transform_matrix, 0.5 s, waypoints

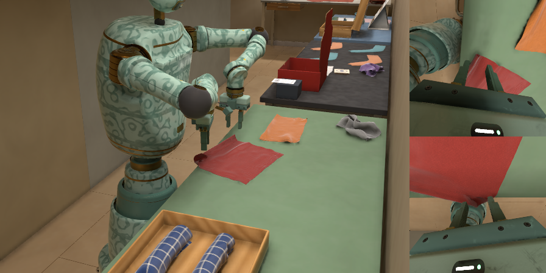R 287 -90 872, 0 1 -100, 21 -98 -1, 45. L 326 137 868, 0 -1 -100, 100 -5 0, 37. Base. Camera 805 -1503 1512, -32 87 -38, 94 34 0
right matrix: 0.979 0.206 0.000 0.287 0.206 -0.979 0.010 -0.090 0.002 -0.009 -1.000 0.872; gripper: 0.045
left matrix: 0.046 0.999 0.000 0.326 0.999 -0.046 -0.006 0.137 -0.006 0.000 -1.000 0.868; gripper: 0.037
base: 0.000 0.000 0.000

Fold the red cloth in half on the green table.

right matrix: 0.841 0.540 -0.005 0.321 0.540 -0.841 0.008 -0.117 0.000 -0.010 -1.000 0.881; gripper: 0.049
left matrix: 0.122 0.993 -0.001 0.352 0.993 -0.122 0.002 0.122 0.002 -0.001 -1.000 0.879; gripper: 0.040
